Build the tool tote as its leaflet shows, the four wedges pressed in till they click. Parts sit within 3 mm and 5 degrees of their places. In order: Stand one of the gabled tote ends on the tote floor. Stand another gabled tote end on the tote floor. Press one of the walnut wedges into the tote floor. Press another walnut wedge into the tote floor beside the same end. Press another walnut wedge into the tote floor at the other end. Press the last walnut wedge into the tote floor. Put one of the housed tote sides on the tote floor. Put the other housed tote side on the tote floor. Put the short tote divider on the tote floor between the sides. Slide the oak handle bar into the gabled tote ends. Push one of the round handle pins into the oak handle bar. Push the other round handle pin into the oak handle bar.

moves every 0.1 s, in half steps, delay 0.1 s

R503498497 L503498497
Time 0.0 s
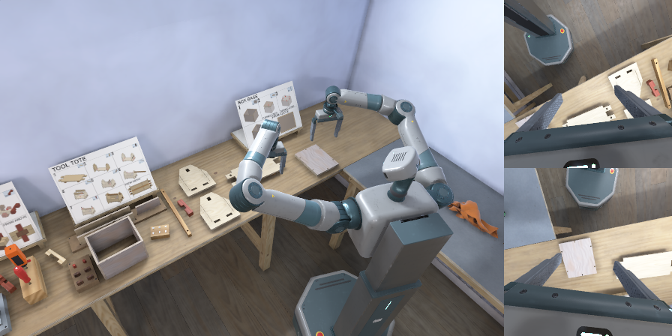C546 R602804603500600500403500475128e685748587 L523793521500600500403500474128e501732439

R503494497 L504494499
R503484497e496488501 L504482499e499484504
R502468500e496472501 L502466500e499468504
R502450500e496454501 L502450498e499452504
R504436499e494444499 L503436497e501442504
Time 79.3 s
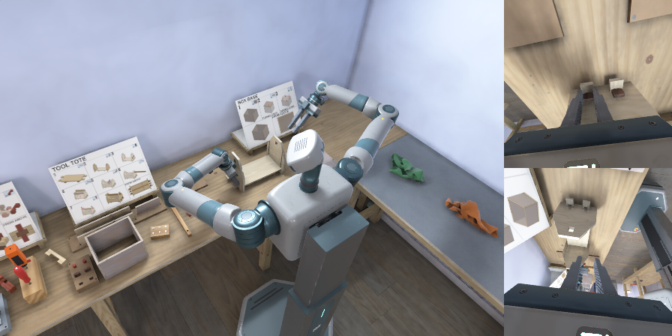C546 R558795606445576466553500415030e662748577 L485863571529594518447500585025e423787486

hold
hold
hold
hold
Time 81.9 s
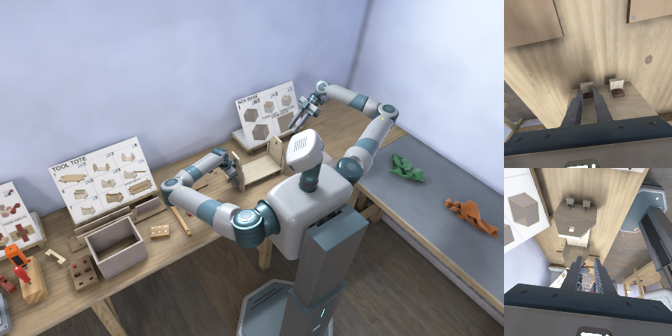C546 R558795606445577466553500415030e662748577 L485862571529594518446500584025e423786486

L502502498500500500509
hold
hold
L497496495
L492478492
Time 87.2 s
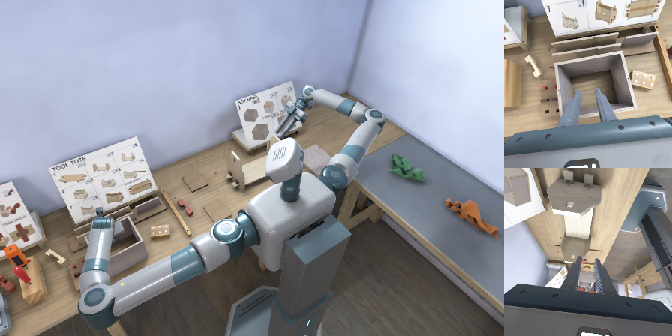C546 R537795593445577466553501415030e644748566 L350832452476591535582500557034e396757350

B503564499
B503560499
B502552500
B502542500
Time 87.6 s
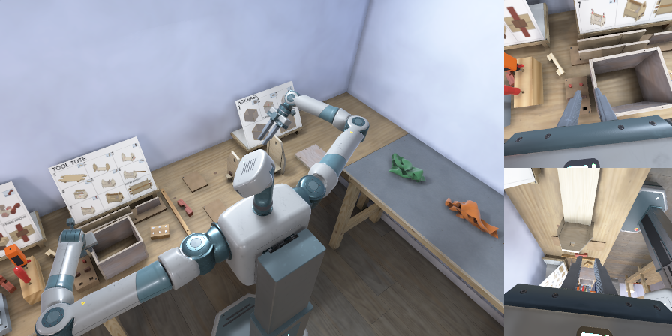C546 R515795579445577466553500415030e622748552 L328833439477591535583499556034e373757337

B501529500
B501515500
hold
hold
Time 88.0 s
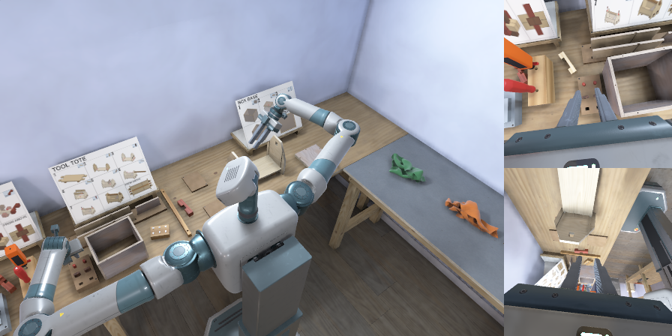C546 R506794573446577466553501415030e611748545 L319833433477591535583499556034e362757330

hold
hold
L496502493500500500500
hold
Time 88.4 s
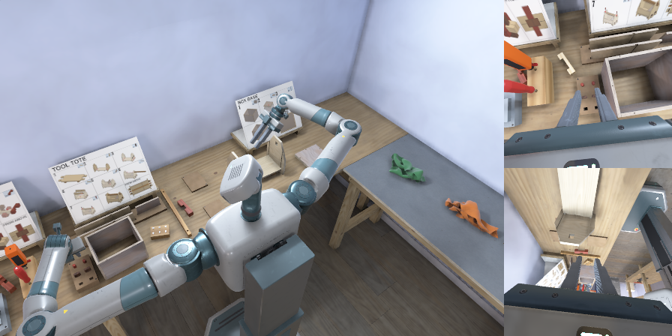C546 R507795574445576466553500415030e611748545 L320832434476591535583500556034e362757330

hold
hold
L503504497
L498538490
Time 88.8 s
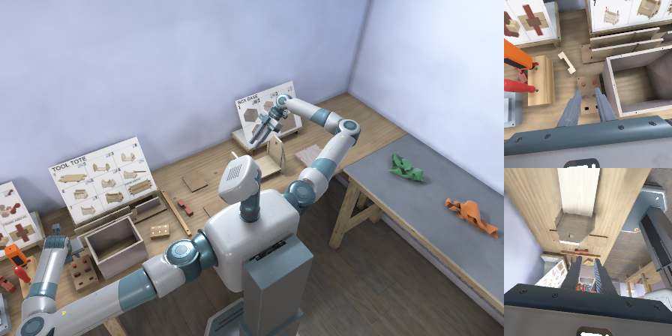C546 R507795574445577466553501415030e611748545 L319832433476591535583500556034e362757330

L491578479
L488608472
L487616470
L491596477500500502500
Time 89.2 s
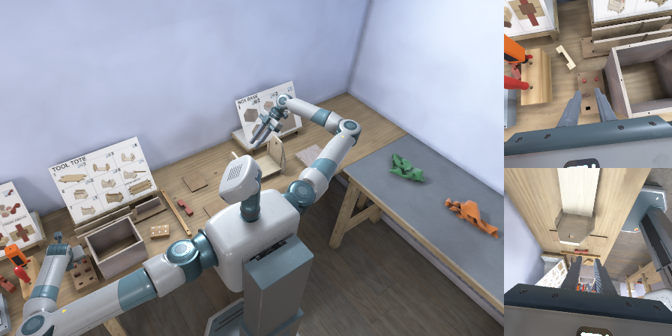C546 R507795574445577466553501415030e611748545 L318847430477591535583500556034e361758331

L497566486
L501536494
hold
hold
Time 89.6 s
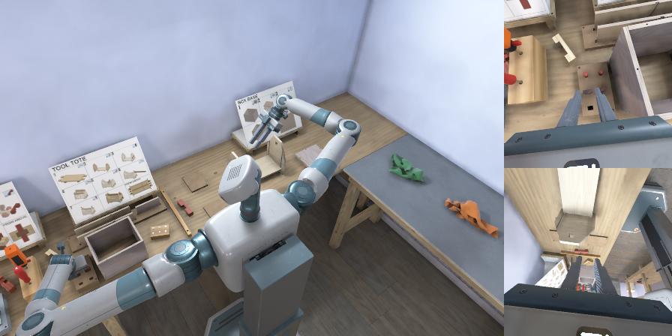C546 R507795574445577466553500415030e611748545 L317856428476591535583500556034e360759332

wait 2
L502504498
L502510498
L502518498
L500522498
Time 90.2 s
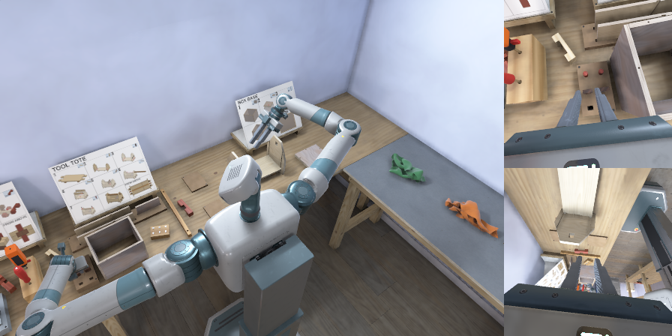C546 R507795574445577466553501415030e611748545 L317857428476591535583500556034e360759332

L500522498
L502522500
L502518500
L502512500
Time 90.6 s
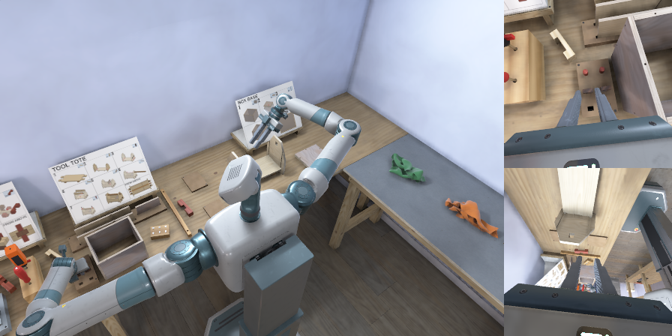C546 R507795574445577466553501415030e611748545 L317861428476591535583500556034e359760334

L502506500
L502502498500500500466
hold
L502500498
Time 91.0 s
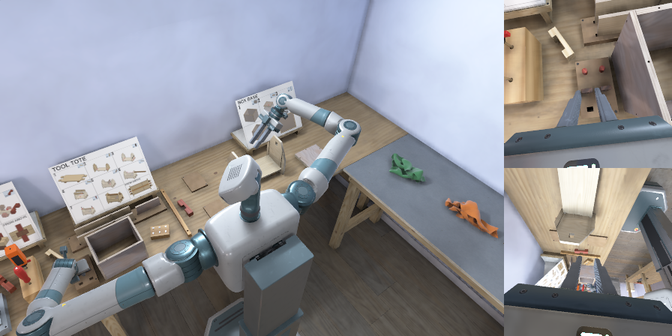C546 R507795574445577466553501415030e611748545 L317863428476591535583500556025e359761335

hold
L502496498
L502478498
L502456498
L502436500
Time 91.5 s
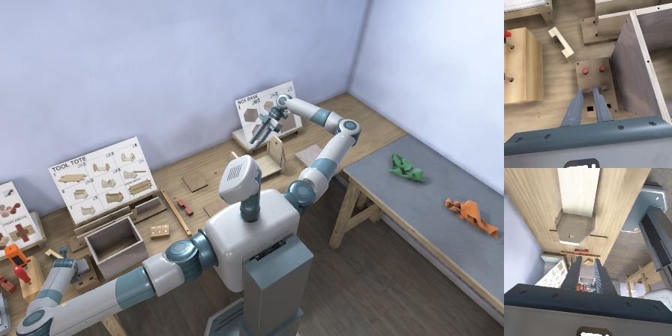C546 R507795574445577466553500415030e611748545 L317861428476591535583500556025e359760334

L502422500500498500500
L502394500500494498500
L502366498499488494500
L502342500499486494500
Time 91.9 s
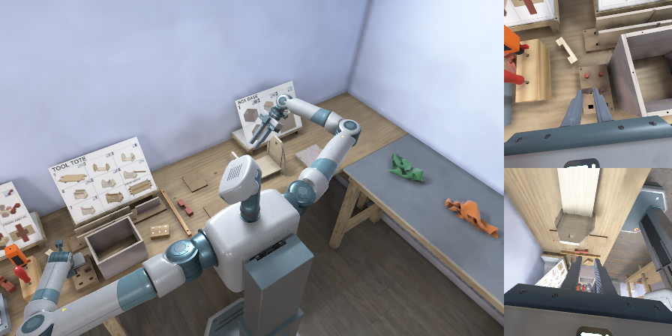C546 R507795574445577466553501415030e611748545 L317848428476591534582500558025e361758331

L504334499498484492500
L509332502498482492500
L519336510498478492500
L546356533498474492500
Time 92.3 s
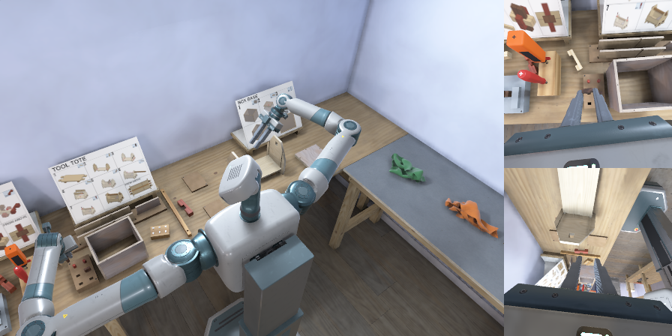C546 R507795574445577466553501415030e611748545 L317821428476592531576497565025e364755327

L575386559498468492500
L603428581498464492500
Re496500501 L620462594496462493500e441494610
L628486602497464495500e439490629
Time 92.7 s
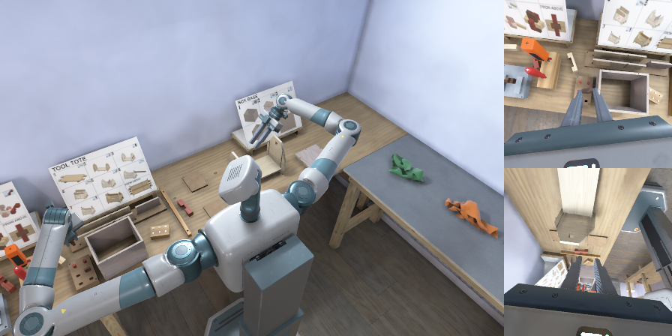C546 R507795574445577466553501415030e611748545 L329803438475593526563495578025e359755335

L632494603497464495500
L632498601499464494500
L632500601499464494500
L632500601499464494500
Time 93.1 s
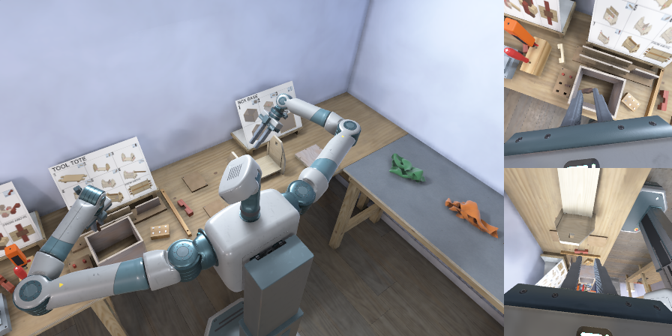C546 R507795574445577466553500415030e611748545 L351803455473594519545495589025e349753357

L632500601499464494500e479482704
L634498601499462494500
L634498603499462494500e510466709
L634498601499464494500e528454703
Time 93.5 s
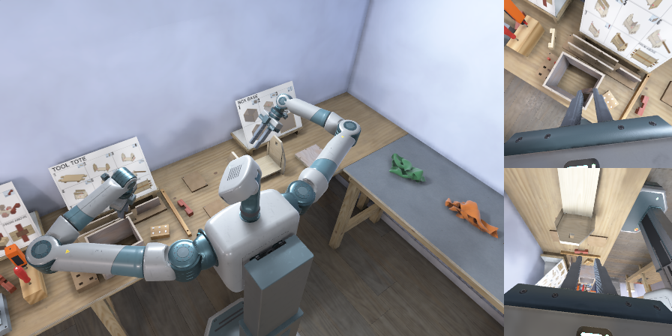C546 R507795574445577466553501415030e611748545 L372803472472595513525495597025e344751389

L632498601499464494500e543432691
L631500599499464494500e558438684
L633498599499464494500e571448677
L633500599499464494500e586448669
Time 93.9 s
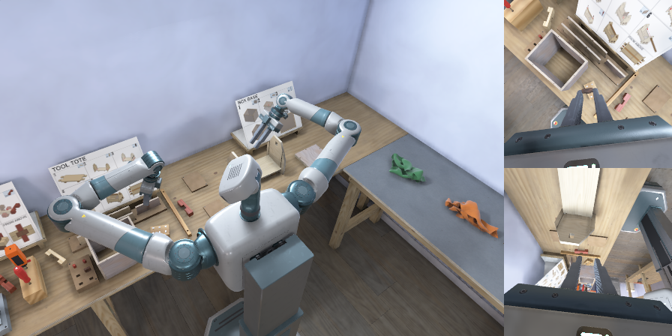C546 R507795574445577466553500415030e612748545 L394803489473596505504496600025e350741422

L634500601501464494500e595456659
L632498601501462494500e601470647
L631498599501464494500e605490638
L631498599501464494500e612500631
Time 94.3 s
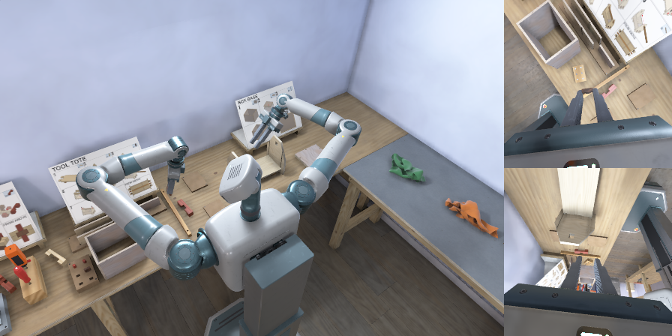C546 R507795574445577466553500415030e612748545 L416803506475597499483497598025e366734449

L631500599501464494500e618502621
L634500601501464494500
L634500601501464494500
L634498601501464494500
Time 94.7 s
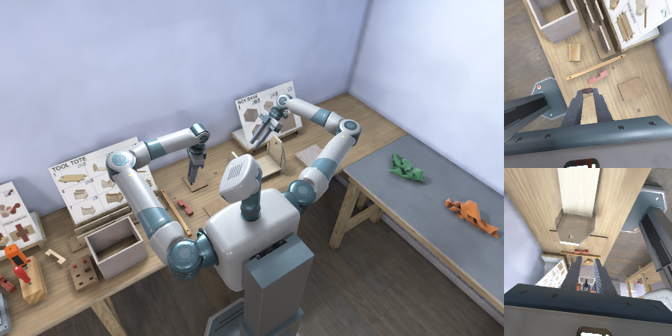C546 R507795574445577466553500415030e612748545 L437803523479598493463499593025e385733470

L624498595501466496500
L589498568501476496500
hold
L512498509
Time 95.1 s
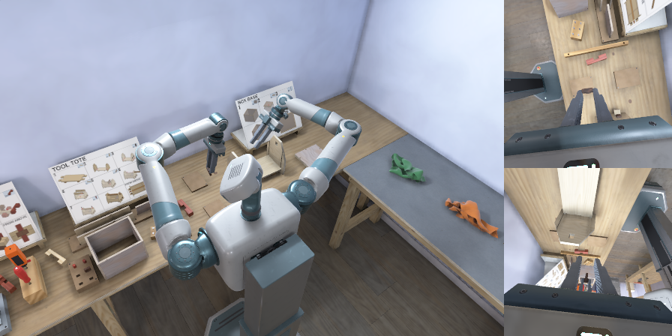C546 R507795574445576466553500415030e612748545 L457803538483598488447501585025e407736484

hold
L497498495502500500500
hold
hold
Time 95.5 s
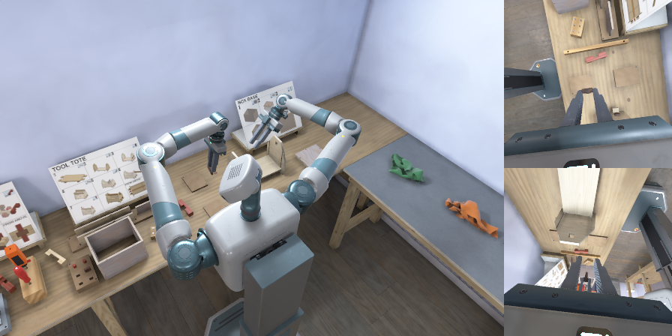C546 R507795574445577466553501415030e611748545 L457803538484598489446500584025e408736485

hold
hold
hold
L493498495
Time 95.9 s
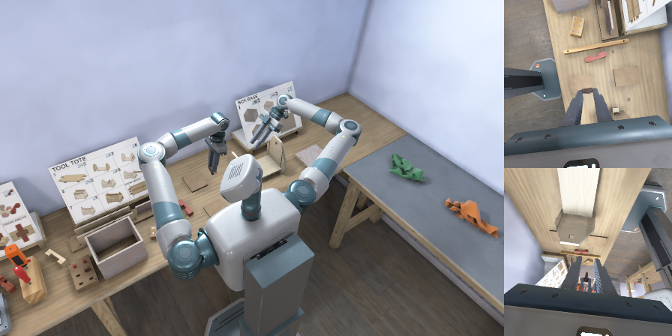C546 R507795574445576466553500415030e612748545 L457803539484598489446500584025e408736485

L493498495
hold
hold
hold
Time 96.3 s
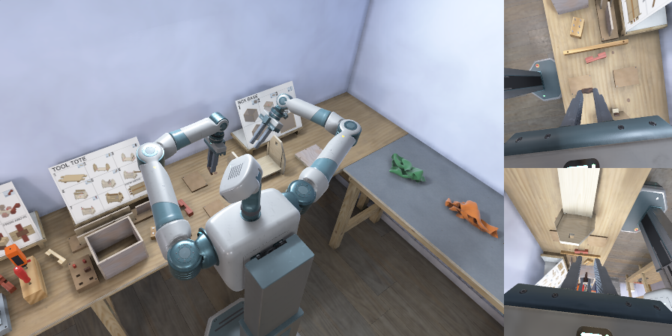C546 R507795574445576466553501415030e612748545 L457803539484598489446500584025e408736485

hold
B500496500
B501490500
B501482500
B502476500
B502470500
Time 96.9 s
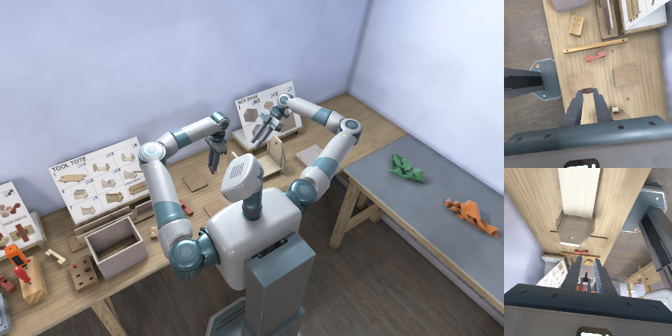C546 R509795576445577466553501415030e614748547 L459803540484598490446500584025e411736487

B502464500
B502458500
B503453500
B503449500
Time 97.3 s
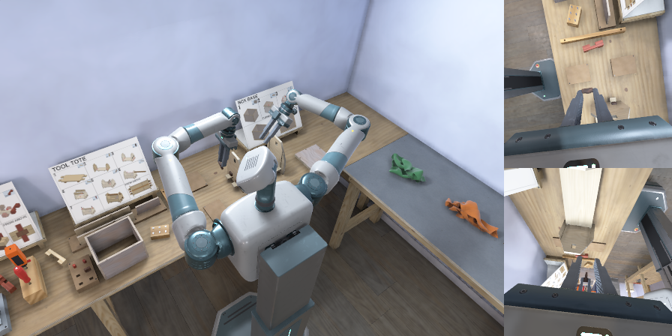C546 R521795585445577466553500415030e626748556 L471803550484598489446500584025e422736496

B503445500
B504441500
B504438500
B504436500
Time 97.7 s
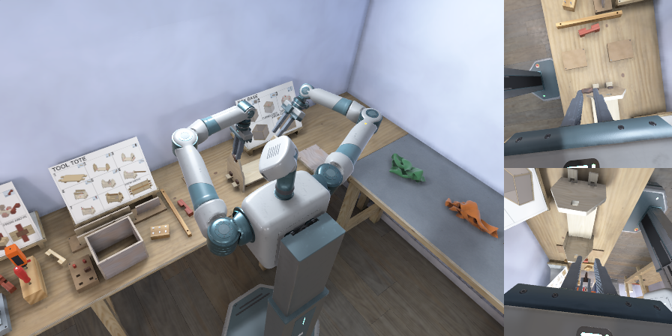C546 R539795599445577466553501415030e643748570 L488803563484598489446500584025e439736510

B504435500
B504435500
B504435500
B504436500
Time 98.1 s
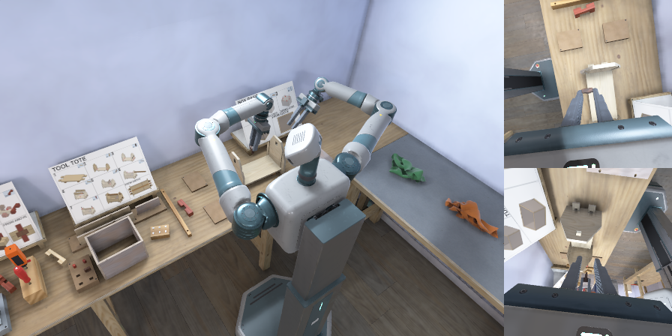C546 R560795616445576466553501415030e664748586 L509803580484598489446500584025e460736526

B504437499
B504440499
B504443500
B503446500
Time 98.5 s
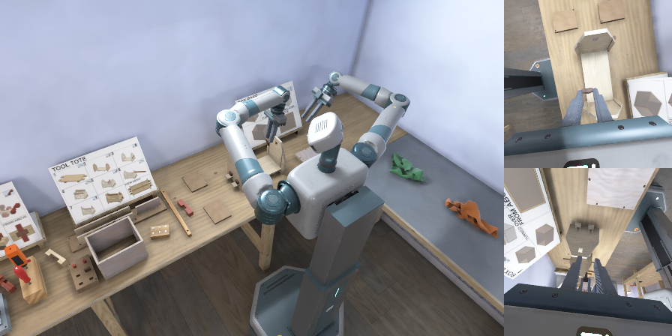C546 R580795632445576466553501415030e685748602 L530803596484598489446500584025e481736542

B503450500
B503455500
B502460500
B502466500
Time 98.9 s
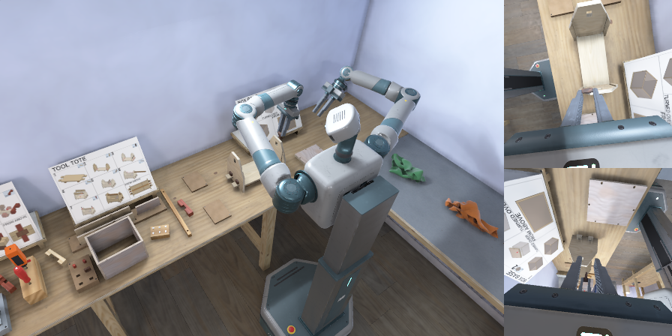C546 R597795645445576466553501415030e701748615 L546803609484598489446500584025e497736555

B502472500
B501479500
B500485500
B501492500
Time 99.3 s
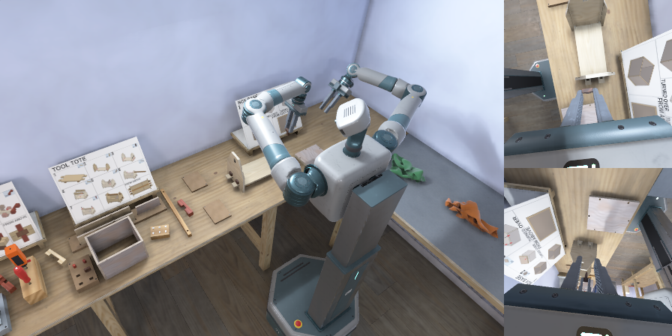C546 R606795653445576466553500415030e711748623 L556803617484598489446500584025e506736563

hold
hold
hold
hold
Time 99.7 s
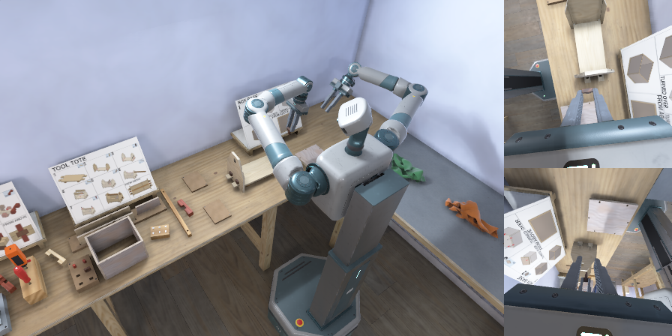C546 R608795654445577466553501415030e712748624 L557803618484598489446500584025e508736564

hold
R502498498 L499542494495500507500
L493586489492500512500
L489624486490500519500
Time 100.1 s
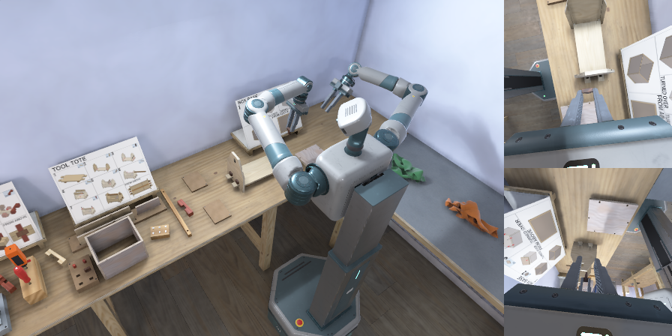C546 R608795654445576466553501415030e712748624 L557804618483598489446500584025e509737565

L489632486488500519500e541576526
L491634486488500521500e549576526
L490632484488500521500e550574521
L492624483492502518500
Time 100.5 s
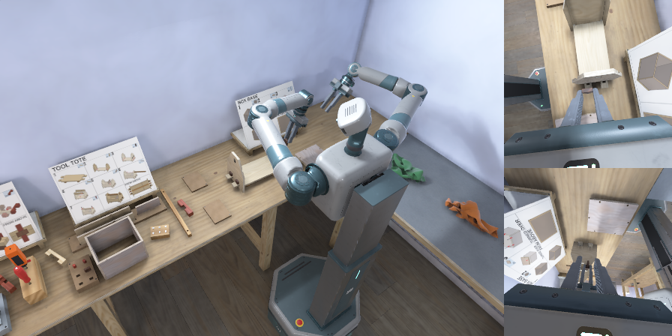C546 R608795654445577466553500415030e712748624 L556825616473595482446501584025e514748568

L488614484493502514500
L484598485
L482584486
L483564487
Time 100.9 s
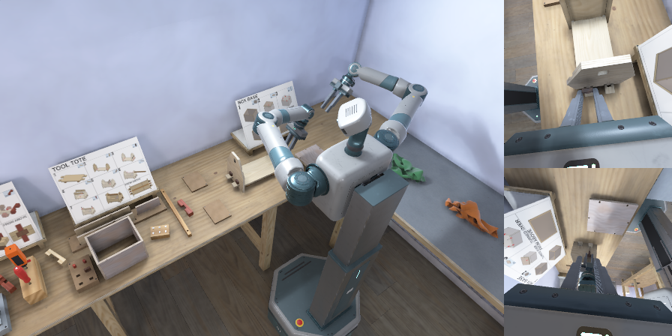C546 R608795654445576466553501415030e712748624 L554845614465591477447500585025e520760571

L487544489
hold
L499510494
hold
